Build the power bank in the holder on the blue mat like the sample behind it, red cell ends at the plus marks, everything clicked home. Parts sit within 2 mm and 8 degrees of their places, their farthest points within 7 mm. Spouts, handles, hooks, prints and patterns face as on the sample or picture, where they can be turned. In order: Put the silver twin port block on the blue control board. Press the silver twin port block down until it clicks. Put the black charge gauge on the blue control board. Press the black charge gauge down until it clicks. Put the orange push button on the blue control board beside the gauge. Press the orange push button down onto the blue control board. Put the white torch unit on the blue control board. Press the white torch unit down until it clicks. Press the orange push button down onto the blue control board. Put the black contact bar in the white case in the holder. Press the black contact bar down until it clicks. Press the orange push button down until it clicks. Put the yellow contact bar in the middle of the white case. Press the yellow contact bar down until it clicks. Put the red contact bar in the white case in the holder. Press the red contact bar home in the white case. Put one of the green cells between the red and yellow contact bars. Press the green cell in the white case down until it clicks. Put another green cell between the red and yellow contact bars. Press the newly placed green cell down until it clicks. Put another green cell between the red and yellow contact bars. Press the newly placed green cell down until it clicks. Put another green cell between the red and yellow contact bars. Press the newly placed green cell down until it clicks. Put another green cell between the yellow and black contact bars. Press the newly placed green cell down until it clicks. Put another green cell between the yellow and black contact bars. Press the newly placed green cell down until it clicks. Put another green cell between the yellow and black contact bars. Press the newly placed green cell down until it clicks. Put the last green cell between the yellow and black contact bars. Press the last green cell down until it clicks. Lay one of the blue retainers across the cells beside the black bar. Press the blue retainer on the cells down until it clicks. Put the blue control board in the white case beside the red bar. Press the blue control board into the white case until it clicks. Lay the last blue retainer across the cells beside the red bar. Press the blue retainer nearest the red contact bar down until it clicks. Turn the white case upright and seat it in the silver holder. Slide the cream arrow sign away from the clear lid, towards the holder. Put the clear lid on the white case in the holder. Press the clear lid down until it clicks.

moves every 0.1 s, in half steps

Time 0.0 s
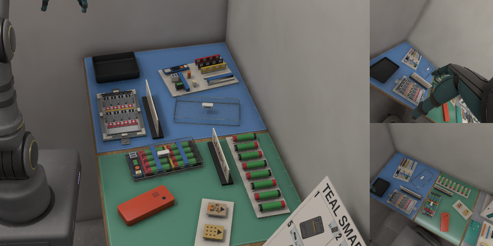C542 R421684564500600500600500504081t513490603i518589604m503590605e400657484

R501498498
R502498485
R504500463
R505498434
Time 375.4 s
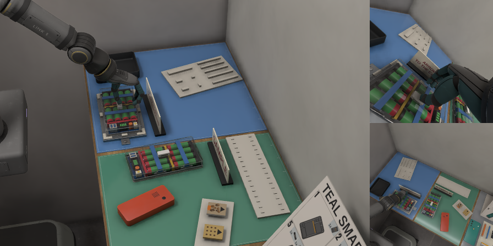C542 R458750553499600500599501513028t513517604i518558605m503557605e370657541

Rt500505500
R506504500500500500500t499504501i500502500m500502501
Rt499505501
Rt498505500m500502500
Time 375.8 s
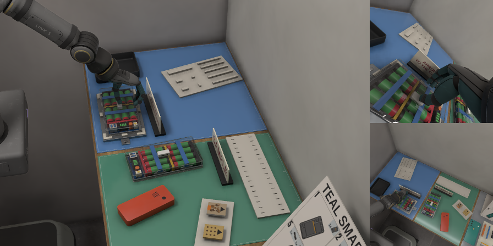C542 R458750553496600501599503513031t513515605i518559605m503559606e371658541

hold
Rt499508499
R500504500t499509499
R500502500
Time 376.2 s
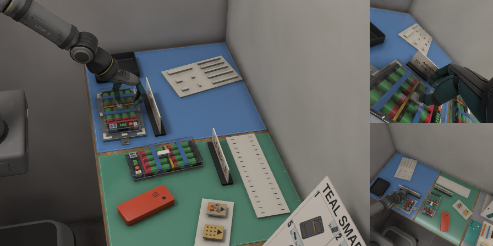C542 R458750553498600501599502513031t513516605i518559605m503560605e370657541

R499500498t499509498
R499498498t499509498
R500492500t499501499i500504500m500504500
R500478500t500488501i500510500m500510500
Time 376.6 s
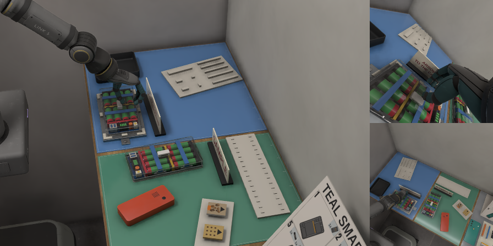C542 R458749553498600501599502513024t512524604i518560606m503561605e369657540

R502466499t501480501i500515500m500514500e485494479
R499464498t501478501i500517500m500517500e482494482
R497460497t501481500i500517499m500517500e473496508
R493456498t500483498i500514499m500515500
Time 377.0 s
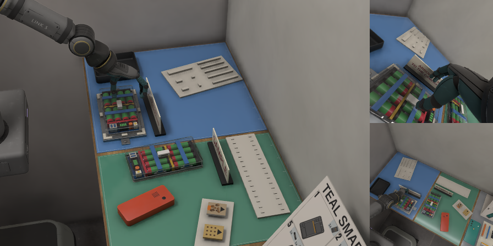C542 R458743553498600500599502513067t513500605i518581606m503580606e366656537

R491448498m500510500
R489446497i500504499
R486444496
R486446496
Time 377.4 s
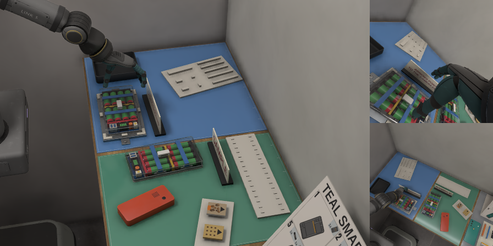C542 R456734553499600501599501513081t513490603i518589604m503590606e358657544

R491464497
R495484497
hold
R502500499
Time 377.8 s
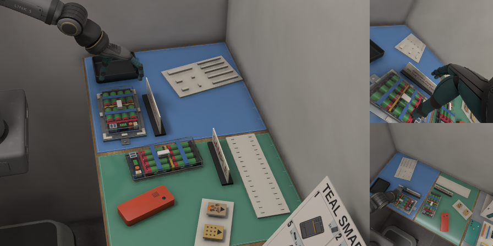C542 R454729552499600500599501513081t512490603i518589604m503590606e355657547

R502500499
hold
hold
hold
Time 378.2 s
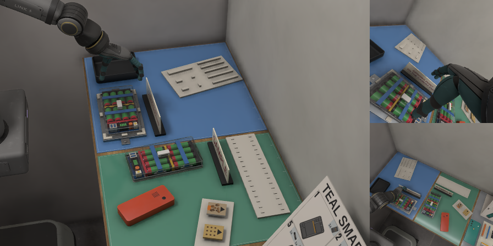C542 R454729552498600500599502513081t512490603i518589604m503590606e355657547

hold
hold
hold
hold
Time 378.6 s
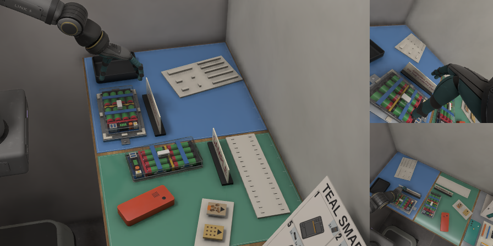C542 R454729552498600500599502513081t512490603i518589604m503590606e355657547

done
